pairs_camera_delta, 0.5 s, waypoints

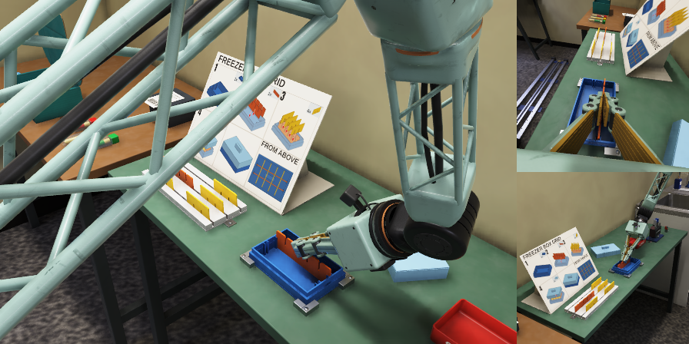R 91 149 936, -48 24 84, 76 -35 54, 2. Base. Camera 688, 0 -84 -54

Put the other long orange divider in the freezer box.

position x=+0 y=+2 z=+0 rotation rx=+0.2 ry=-0.1 rz=+0.2 grip=+16 | base forward=+0 left=+1 turn_left=+0.0
